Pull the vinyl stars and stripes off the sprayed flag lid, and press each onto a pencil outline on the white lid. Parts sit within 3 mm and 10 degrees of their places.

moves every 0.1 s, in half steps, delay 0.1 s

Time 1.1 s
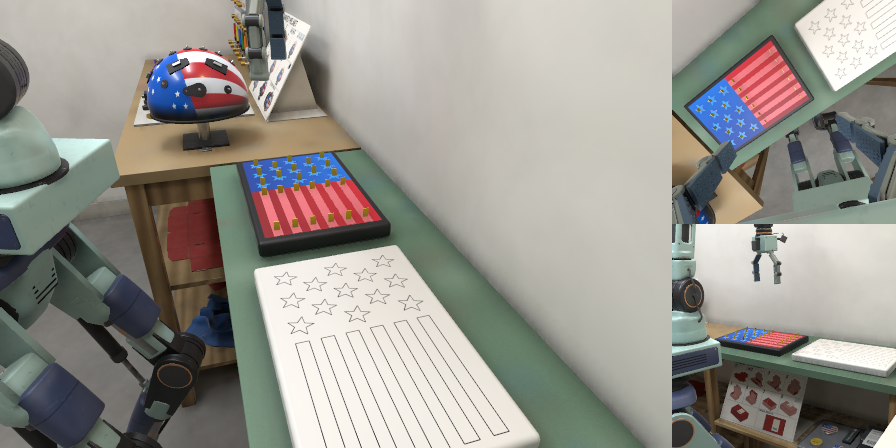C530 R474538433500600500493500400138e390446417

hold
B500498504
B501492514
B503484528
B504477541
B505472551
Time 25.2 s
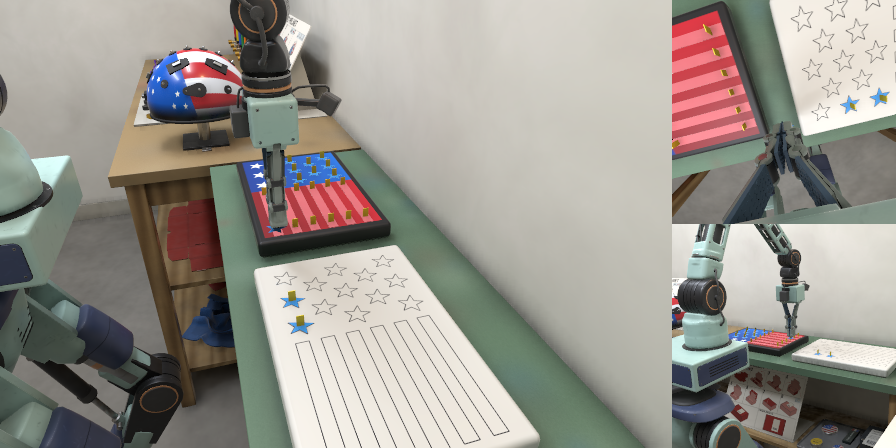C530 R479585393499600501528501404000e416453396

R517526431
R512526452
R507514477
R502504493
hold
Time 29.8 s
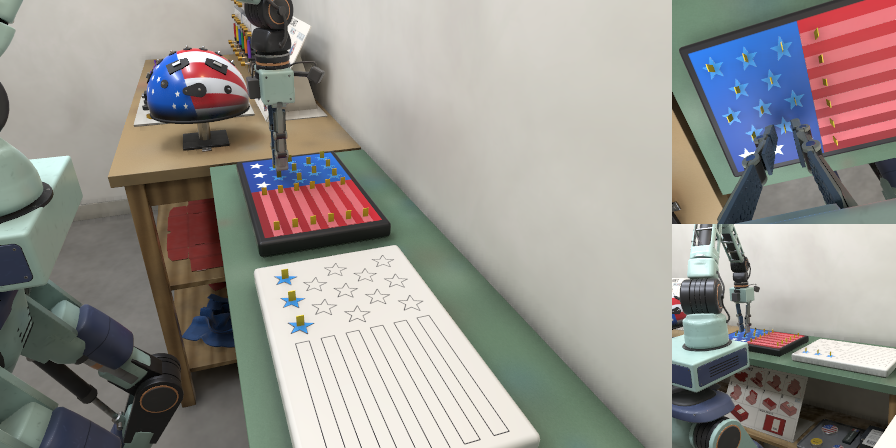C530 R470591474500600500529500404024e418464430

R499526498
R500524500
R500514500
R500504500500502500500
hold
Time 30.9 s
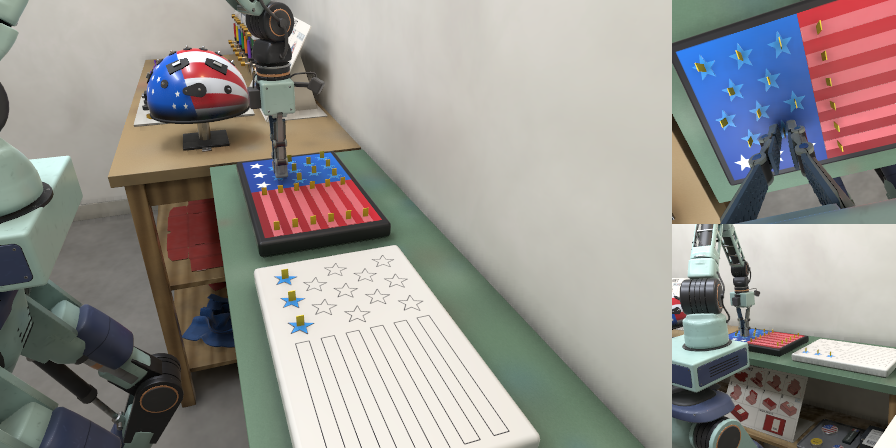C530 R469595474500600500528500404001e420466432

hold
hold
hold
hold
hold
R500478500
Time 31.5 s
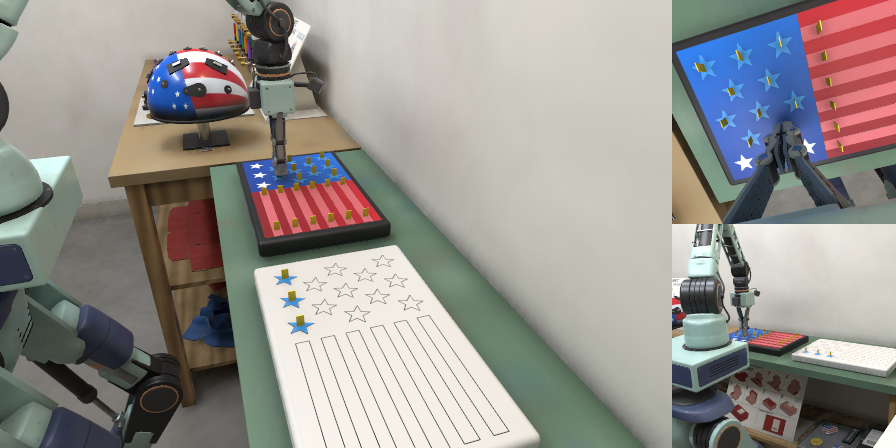C530 R469595474500600500528500404000e420466432

R503456495
R507448470
R515458443
R521470417
R526482399
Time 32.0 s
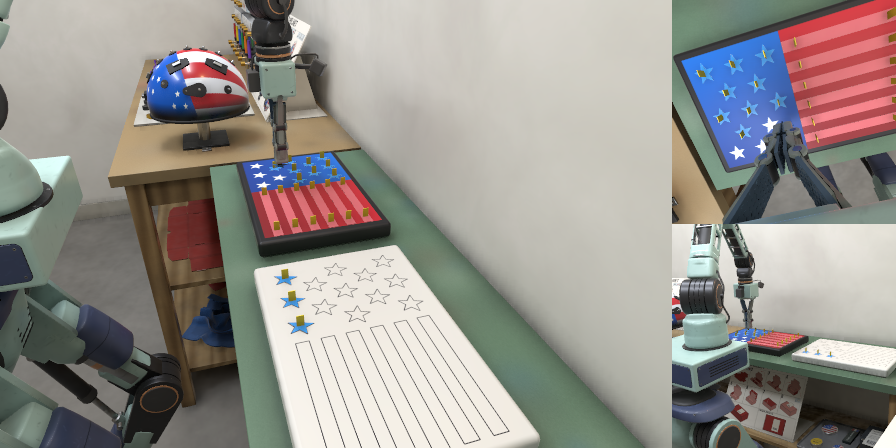C530 R472584462500600500528500404000e416459422

R527490390
R529496389
R529500389
R529500389
R528500392
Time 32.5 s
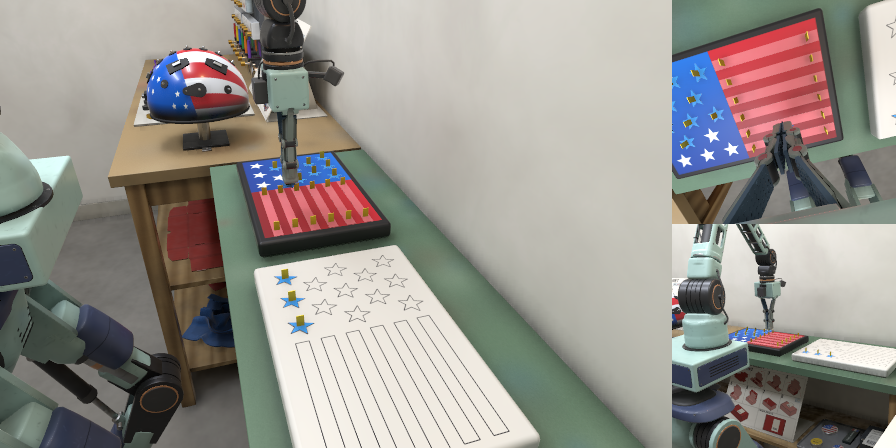C530 R480583429500600500528501404000e417456409

R528500392
R528500392
R528500392
R529500389
R529500389
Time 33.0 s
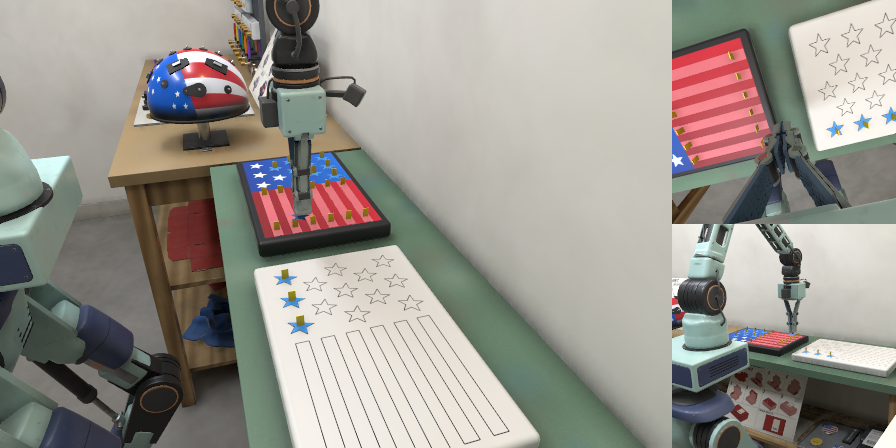C530 R487583403499600500528500404000e421455399

R530504391
R528508392
R526516399
R523522410
R519526431
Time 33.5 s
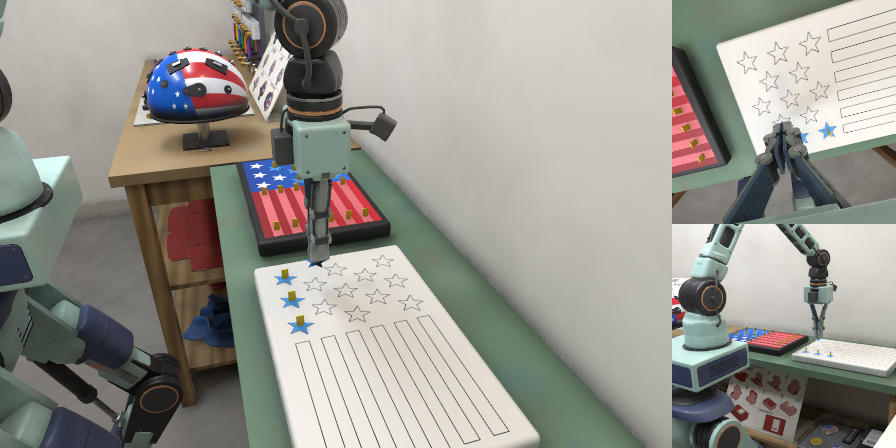C530 R494587373499600500528501404000e429459390

R512524454
R505514477e513508500
hold
hold
R500502500
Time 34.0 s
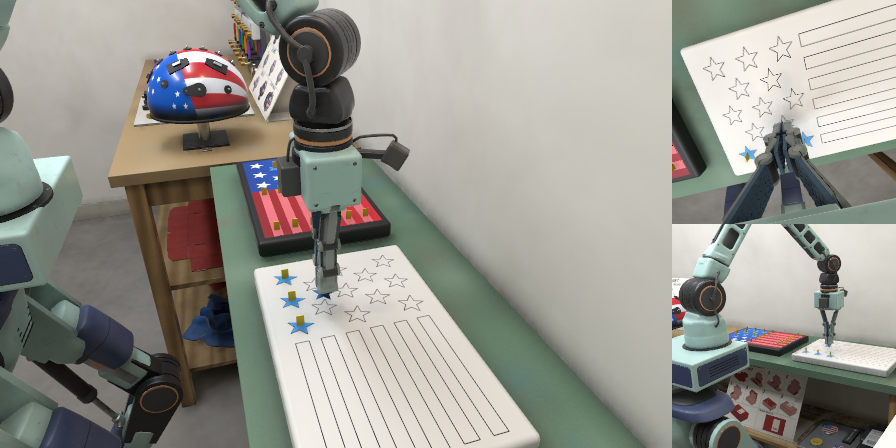C530 R495589369500600500528500404000e433461388

R500504500500498500500
R500518500
R500532500
R500532500
R500522500
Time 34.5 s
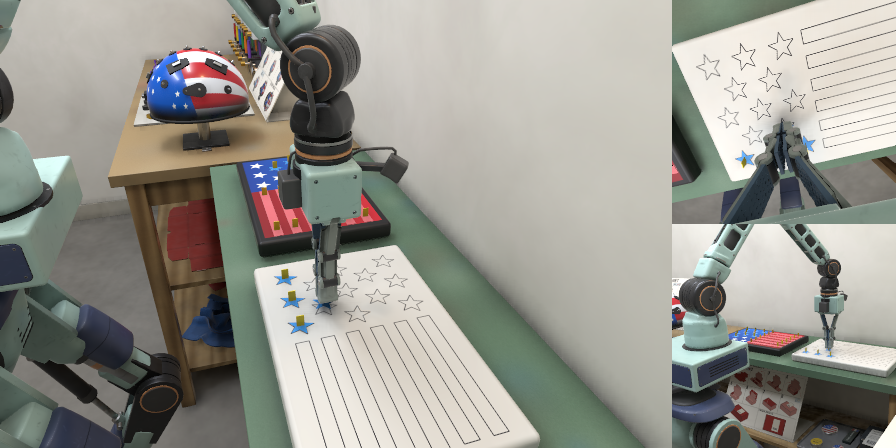C530 R496595369499600500529500404000e436464388

R500512500
hold
hold
R500508500500500500518
hold
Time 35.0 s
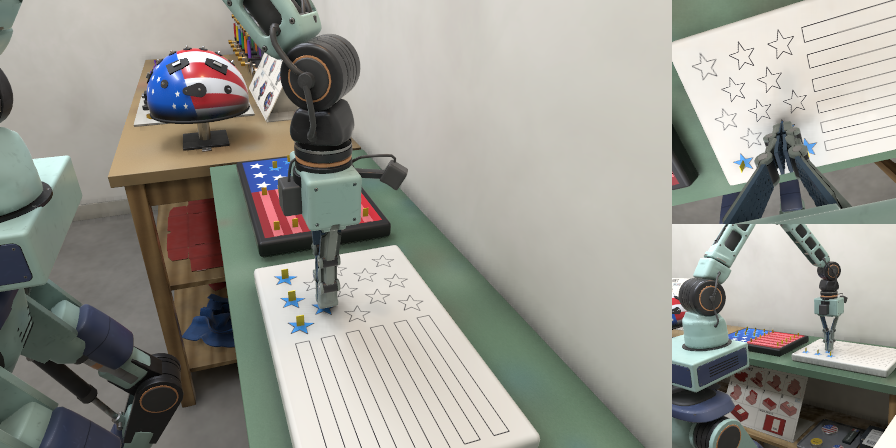C530 R495596369499600500529500404010e436464388

hold
hold
hold
hold
R500486500
R500466500
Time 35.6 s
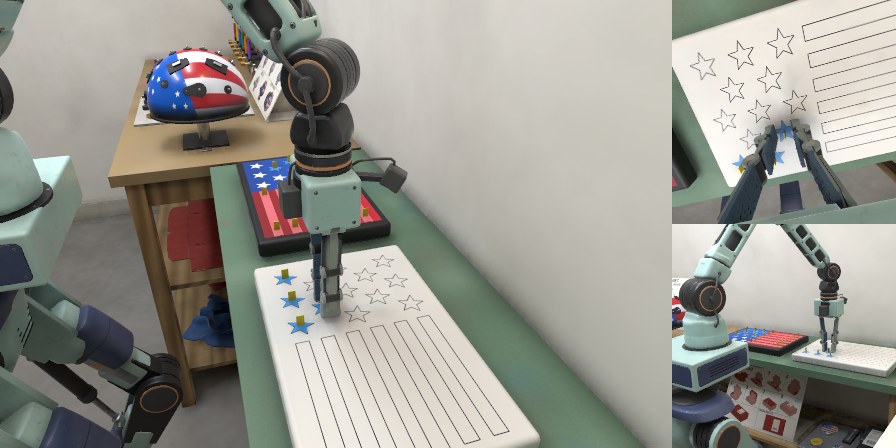C530 R495596369500600500529500404024e436464388

R497452516
R490454541
R483462571
R474474595
R472486606
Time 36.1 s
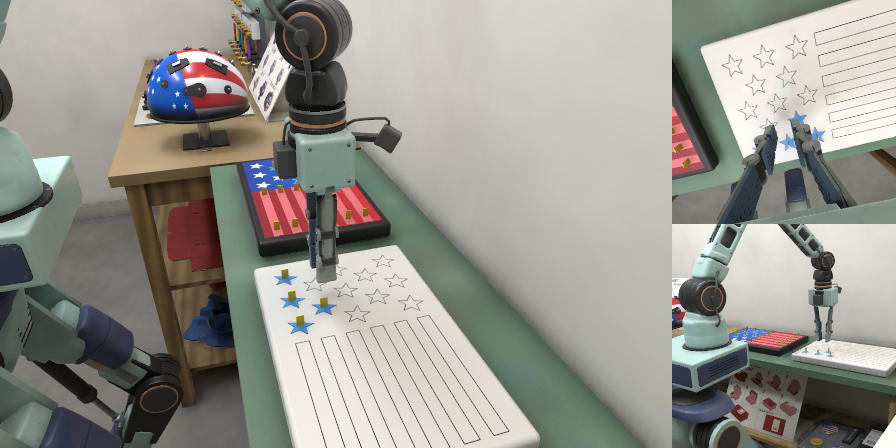C530 R493585379500600500529500404024e426457394

R471496611
R471500611
R470500613
R470500609
R471500611
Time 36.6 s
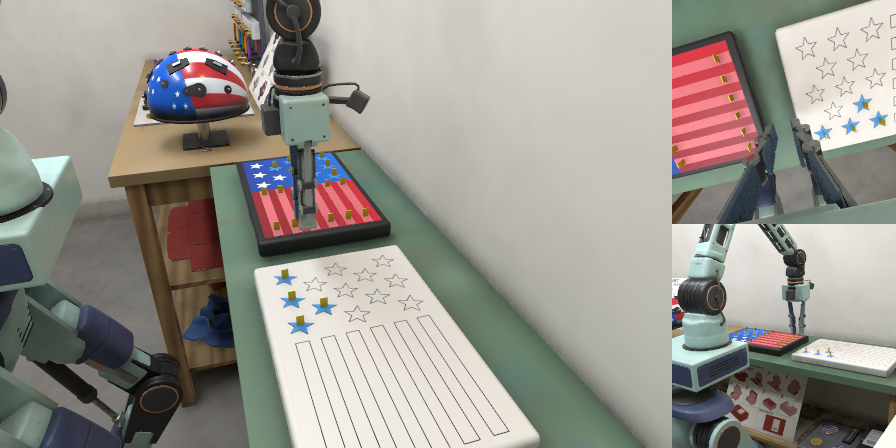C530 R484584412500600499529499404024e420455404

R472500612
R471500611
R471500611
R471500611
R471500611
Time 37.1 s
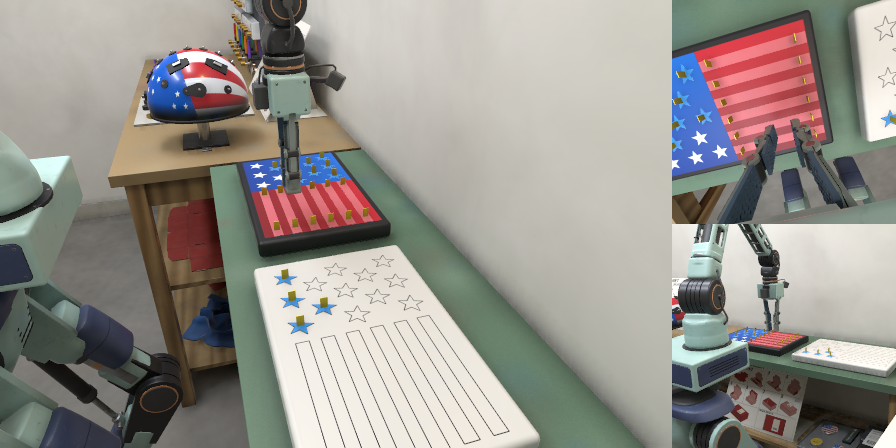C530 R477584442500600499529499404024e417457414

R471500611
R470502609
R471506611
R472512606
R473520599
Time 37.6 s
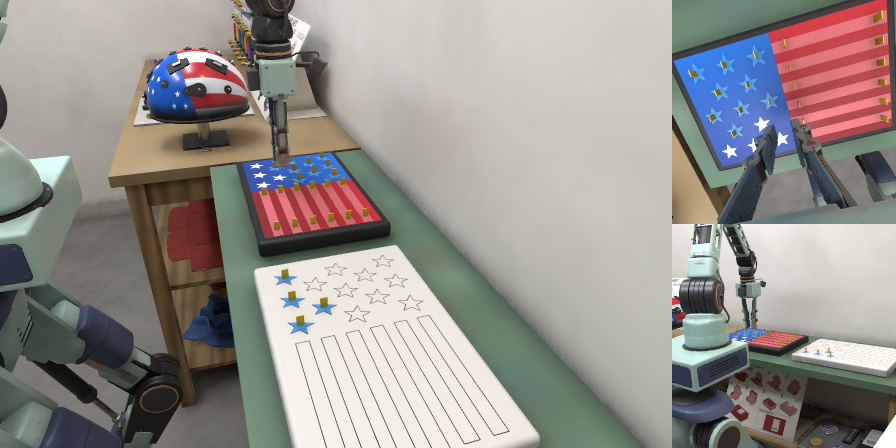C530 R469585472500600499529499404024e416462428

R480524580
R485526557
R490520533
R496510514
hold
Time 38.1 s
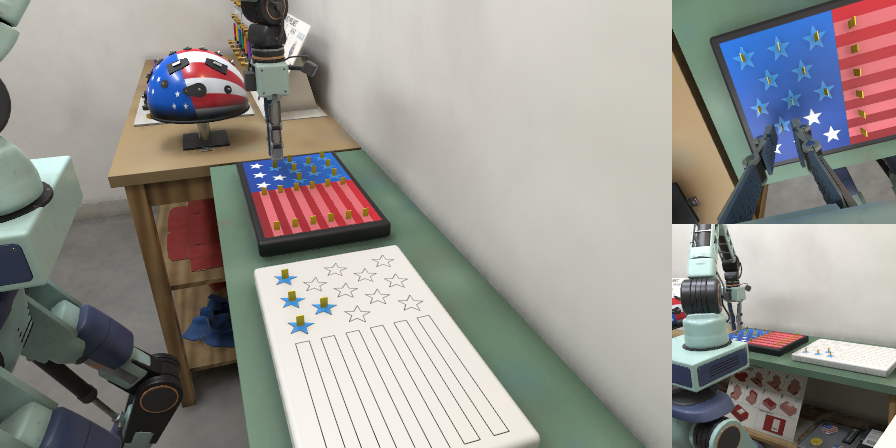C530 R466591486500600499529499404024e417468436

hold
hold
R500514500
R500528500
R500526500
